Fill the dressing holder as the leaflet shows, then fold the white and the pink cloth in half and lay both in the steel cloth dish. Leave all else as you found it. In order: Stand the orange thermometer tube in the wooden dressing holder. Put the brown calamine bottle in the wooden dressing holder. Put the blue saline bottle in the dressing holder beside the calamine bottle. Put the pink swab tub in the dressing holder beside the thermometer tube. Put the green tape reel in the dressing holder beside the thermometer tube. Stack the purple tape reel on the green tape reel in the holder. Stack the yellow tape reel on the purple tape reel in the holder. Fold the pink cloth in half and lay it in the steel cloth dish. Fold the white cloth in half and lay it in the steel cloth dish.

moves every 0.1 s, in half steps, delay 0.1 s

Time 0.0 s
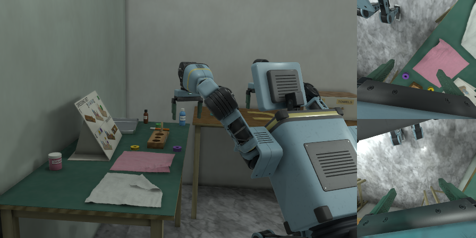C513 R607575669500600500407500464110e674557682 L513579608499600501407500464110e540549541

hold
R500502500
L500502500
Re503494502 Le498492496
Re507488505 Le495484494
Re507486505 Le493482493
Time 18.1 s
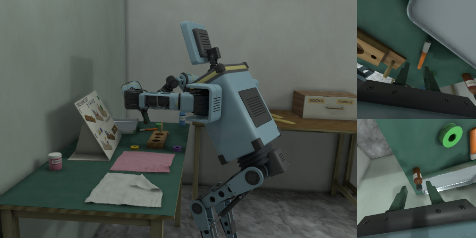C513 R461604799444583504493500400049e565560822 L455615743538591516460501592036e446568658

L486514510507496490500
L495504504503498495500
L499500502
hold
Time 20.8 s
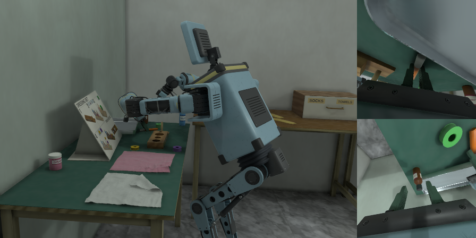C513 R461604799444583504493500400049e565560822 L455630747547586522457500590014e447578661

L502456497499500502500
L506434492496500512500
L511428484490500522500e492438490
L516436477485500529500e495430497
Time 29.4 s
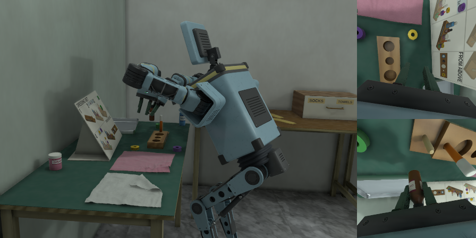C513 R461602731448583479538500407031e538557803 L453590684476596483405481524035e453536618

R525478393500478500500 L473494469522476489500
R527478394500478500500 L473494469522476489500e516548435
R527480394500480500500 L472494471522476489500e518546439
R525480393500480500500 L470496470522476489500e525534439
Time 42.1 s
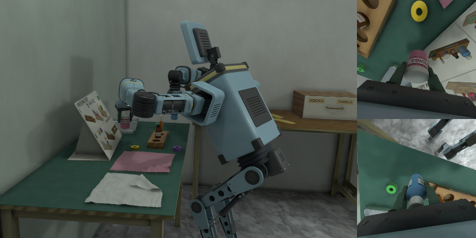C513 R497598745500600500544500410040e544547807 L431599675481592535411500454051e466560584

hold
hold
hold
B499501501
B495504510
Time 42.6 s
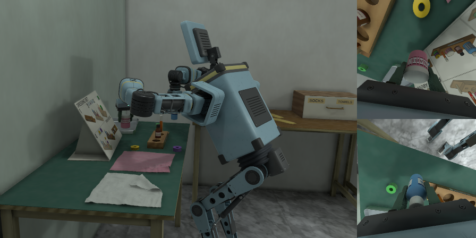C513 R497598745500600500544500410040e544547807 L431599678482591537410499456051e465559585

B487511527
B477518544
B470523556
B468525559
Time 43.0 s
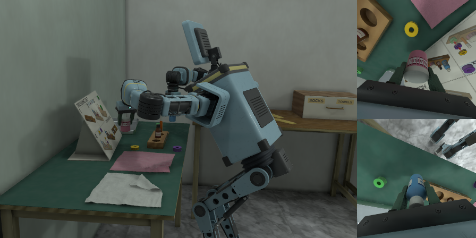C513 R495598733500600499550499414040e537547797 L433600661479591535414499449051e474559571

B470524556
B476519546
B485512530
hold
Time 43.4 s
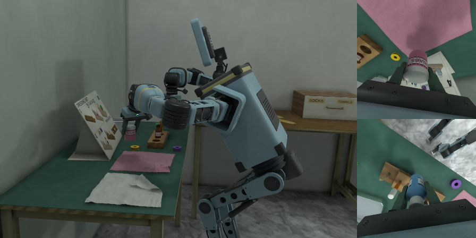C513 R494598699500600500565500424040e524547773 L446599618473591531424500435051e500560539

hold
hold
hold
hold
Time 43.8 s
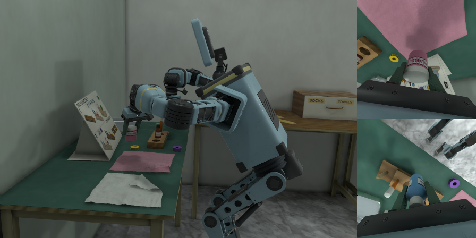C513 R493598700500600500566500424040e523547771 L446600618473591530425499434051e503559536

hold
hold
R500496500
R499482497
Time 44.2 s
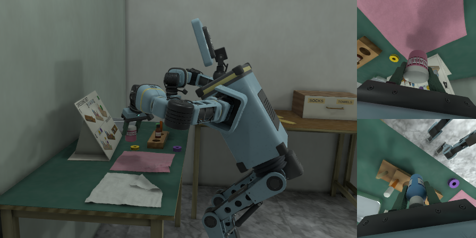C513 R493598699500600500566500424040e523547771 L446599617473591531425499434051e503559536

R496466492
R481458472
R466462447
R456474430
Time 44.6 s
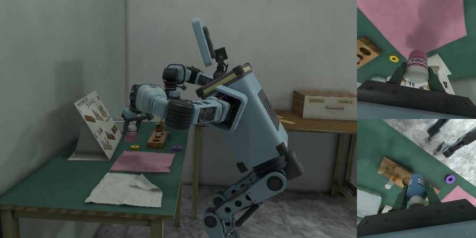C513 R491591695500600500566500424040e521544767 L447599617473591530425499434051e503559536

R450486421e466484416
R449494419
R451502420
R457528432
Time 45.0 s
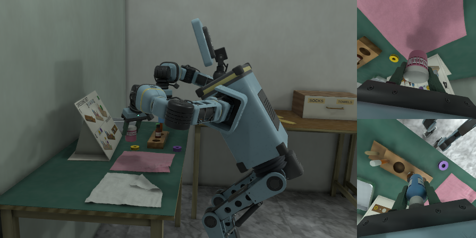C513 R480588678501600500566499425040e514541750 L447599617473591530425499434051e503559536

R468558448
R482576473
R494578491e492532494
R500562500e494524501
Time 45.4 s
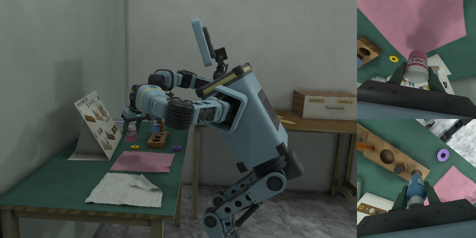C513 R474601668501600500566499424040e509548737 L446600617473591531425499434051e503559536

R502540501
R500520500
hold
hold
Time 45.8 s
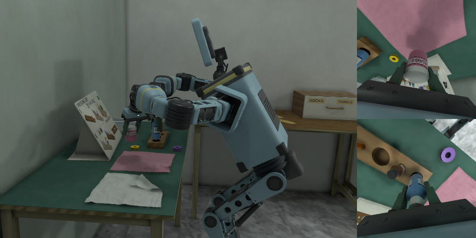C513 R474608668500600499566499424040e509552738 L447599617473591531425499434051e503559536

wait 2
R502510501
R504520501
R504526501
R502526501
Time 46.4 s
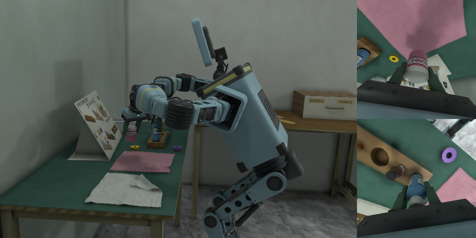C513 R475610668500600500566499424040e508553738 L447600617473591531425499434051e503559536

R500526500
R500522500
R500514500
hold
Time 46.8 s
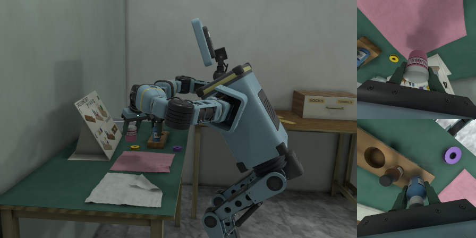C513 R475616668500600500565499424040e508557738 L447599617473591530425499434051e503559536

hold
R500502500502498501516
hold
R500500500500500500500
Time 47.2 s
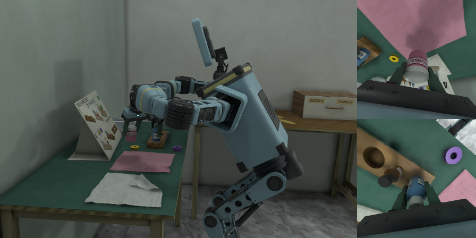C513 R475616668500600500566500425047e508557738 L447599617473591531425499434051e503559536

R500500500
R500488500
R500470500
R500444500 L503498509
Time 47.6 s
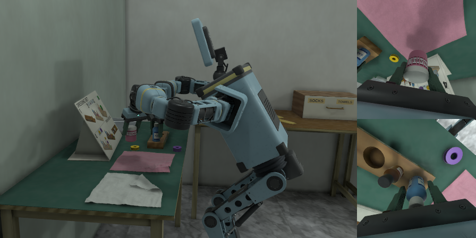C513 R475616668500600500566500425056e508557738 L447600617473591530425499434051e503559536

R500420500e506454495 L510492528
R499402502e511442498 L518486551
R499398504 L525480573
R499410526499496502500 L529476588
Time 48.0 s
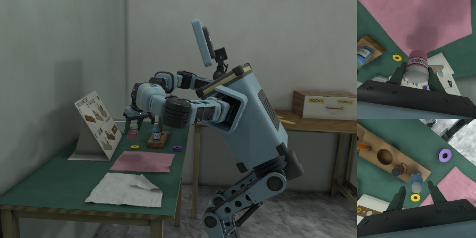C513 R475602668500600500566500425056e510547738 L448598621473591530425499434051e499558539

R496438558496492502500 L532476595
R498470584493488503500 L532476598e443462568
R499502597492486504500 L532476598e447458573
R498520601492486504500 L532474595e451462578
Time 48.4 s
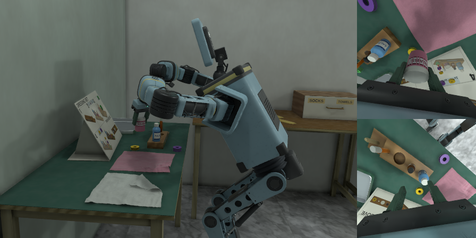C513 R475585680498600497570499429056e513542748 L455593643473591530425499434051e487551552

R498524601492486504500 L532474595e455462586
R498524598494486505500 L532474595
R499524599494486505500e545526580 L532474595
R499524599492484504503e550526576 L533474596
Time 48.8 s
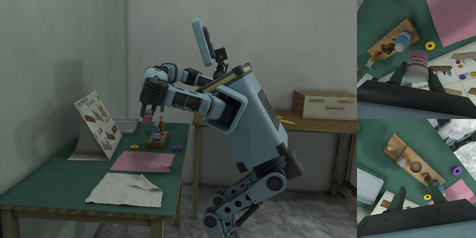C513 R474590702495599491577498437056e521548769 L462587664473591530425499434051e477543571

R498522601492484504500e553526571 L533476596
R498524601492486504500 L531476596
R498522601494486505500 L531476596
R499524599494486505500 L531500589e498484591
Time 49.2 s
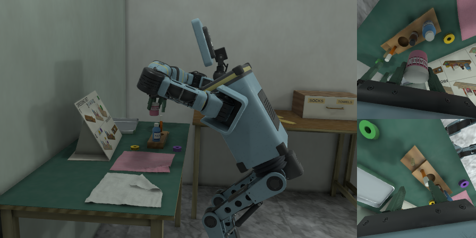C513 R474595724493598484584498446059e533555785 L469582685473591530425499434051e472535593

R498522598494486505500 L527534577e498500581
R498522598492486504503 L518566551e493520556
R498524598492486504500 L508590523e487540530
R499524599494486505500 L502598504501500498500e485546511
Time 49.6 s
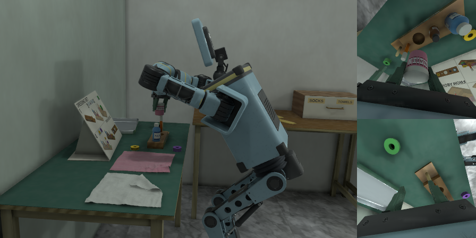C513 R473600746491597478590498456063e545561795 L475588702473591530425499434051e471535610

R499524599494486505500 L499596497
R499538587495488504500 L501580498
R500560563496490502500 L501558498
R499564536499494502500e511522505 L501534498
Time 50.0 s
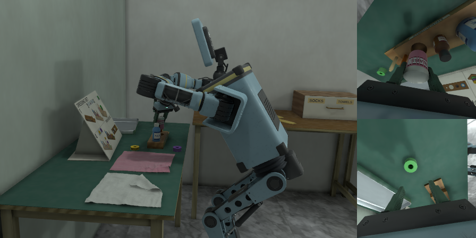C513 R473606766490595472594499465062e553566800 L475608702473591531425500434051e468546613

R500552514e508512503 L501514498
R501532503e500510500
R500516500
hold
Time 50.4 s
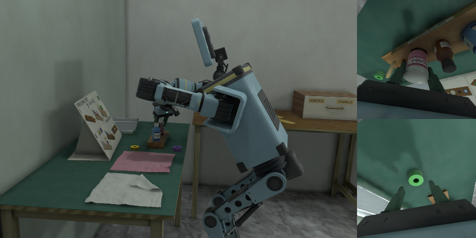C513 R473617771490595471595500468062e554569800 L475612702473591531425500434051e468548613

hold
L500500500
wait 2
L499510502
L497522501
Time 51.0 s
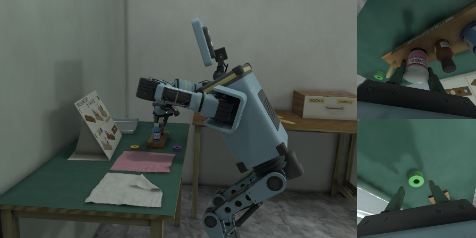C513 R473618771490595471595500468062e554570800 L475612702473591531425500434051e468548613

L497526501
L500526500
L501526498
L501522498e499508504
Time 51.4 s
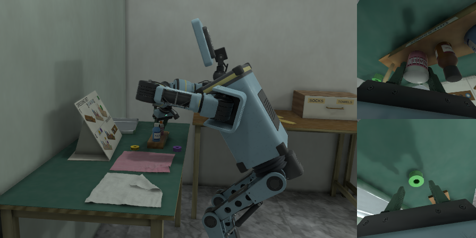C513 R473618771490595471595500468062e554570800 L475617702473591531425500434051e467551614

L500514500e499500504
hold
hold
hold
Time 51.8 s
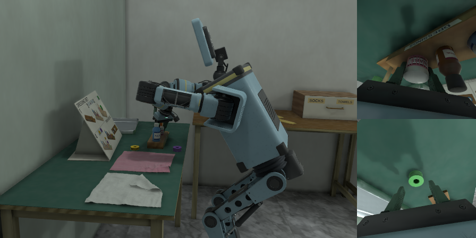C513 R473618771490595471595500468062e554570800 L475620702473591531425500434051e467552614

R498514496 L500504500500500500515
R497528493
R497542491
R497546491
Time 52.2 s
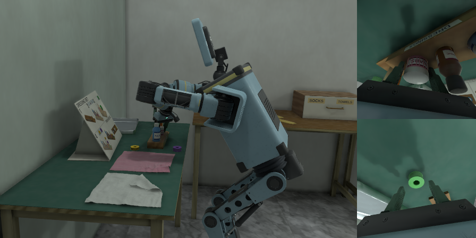C513 R472621771490595471595500468062e554571800 L475621702473591530425499434066e467552615

R498540492
R499528494
R499514497
hold
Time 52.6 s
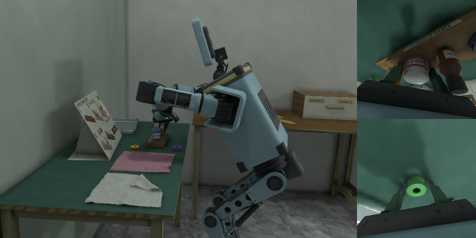C513 R472629769490595471595500468062e553575799 L475621702473591530425500434066e467552615

hold
R500500500500500500475
hold
hold
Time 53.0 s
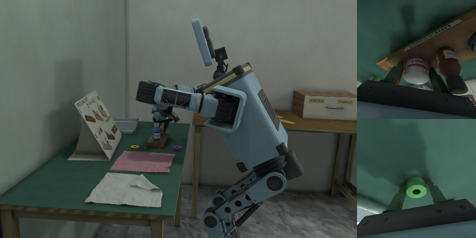C513 R472630769490595471595500468057e553575799 L475621702473591530425500434066e467552615

hold
hold
R500500500500500500492
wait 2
R499478497 L500480500
R500458490 L500458500
R505444465 L498434499
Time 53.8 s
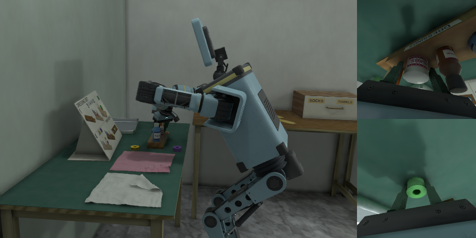C513 R472628768490595471595500468044e553574799 L475619702473591530425500434066e467551614

R510442436e491470499 L494422491498502499500
R514442417 L480426469495506497500
R515450408 L465444444492508494500e506470439
R513452404 L455472428490510493500
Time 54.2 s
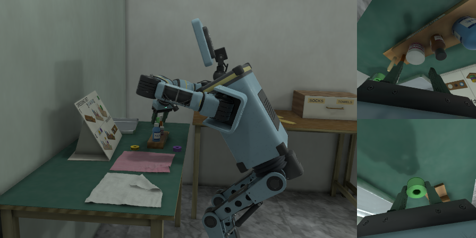C513 R474616757490595471595500467044e552569799 L473604699474592529423499436066e469544609

R513454404 L450496417488512492497
R515458408 L450510414487514491500
R514468417 L450510414487514491500
R509494445 L450508414487514491500e511512435
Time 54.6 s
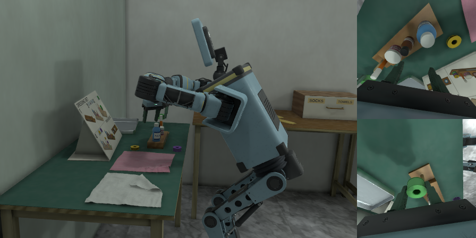C513 R477606736490595471595500467044e545565795 L463601682483596524418499443063e469545592

R505518472 L448508413488514492500e514508441
R501520491 L449518416487514494500e513514446
L456530423487512494500e510522458
R500500500 L470552445492508494500e504524476
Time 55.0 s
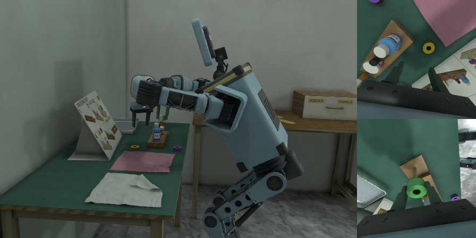C513 R478607728490595471595500468044e542566793 L452603663491598516412500452063e472548579

Re502494501 L483570471495504497500
L492562490
L499542497
L502522501
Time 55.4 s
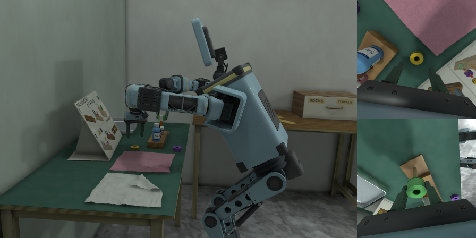C513 R478607728490595471595500468044e542565793 L447616655494599512410500456063e472553575

hold
L500500500
hold
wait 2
R500512500
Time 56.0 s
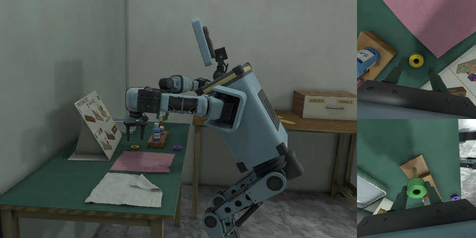C513 R478607728490595471595500468044e542565793 L447619655494599512410500456063e472555575

R500526500
R502540501
R502548501
R500558500
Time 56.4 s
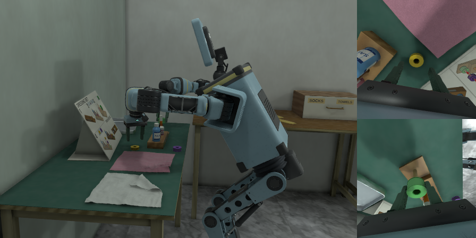C513 R478612728490595471595500468044e543568794 L447619655494599512410500456063e472555575

R500562500e503526499
R500554500e501520498
R500538500e503512502
R500520500
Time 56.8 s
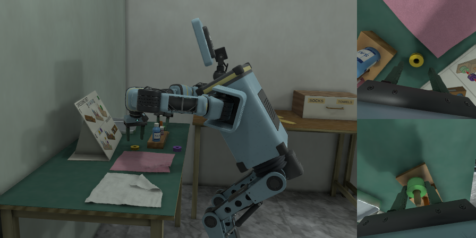C513 R478625728490595471595500468044e543573793 L447619655494599512410500456063e472555575

hold
hold
hold
R500502500500500500516
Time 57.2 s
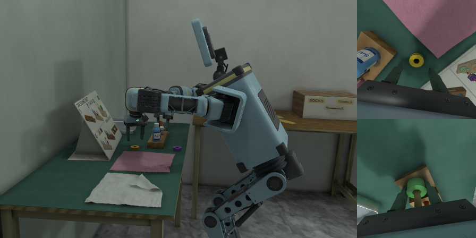C513 R478627728490595471595500468044e543574793 L447619655494599512410500456063e472555575

hold
R500502500
hold
R500496500
